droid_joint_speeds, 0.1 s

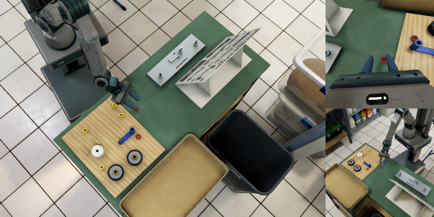R joints -20 35 -12 127 135 32 27, 575 147 53, 57 39 -73, 56 -83 0, 38. Torso joints 492. Base. Camera 1082 -72 1486, -27 21 -94, 53 84 4

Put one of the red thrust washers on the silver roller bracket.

[0.12, -0.01, 0.08, -0.13, -0.23, -0.20, 0.21, 0.66, 0.000, 0.000, 0.000, 0.00]
